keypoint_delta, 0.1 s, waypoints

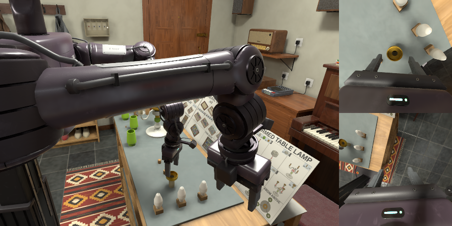R 149 344 340, 16 98 14, 67 0 -74, 68. L 19 596 732, 0 100 0, -43 0 -90, 76. Base. Camera 714, 1 41 91, 100 -1 0

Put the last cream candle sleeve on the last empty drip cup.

R500500501498500499500499500 L499511500502500500502500500 B500500500
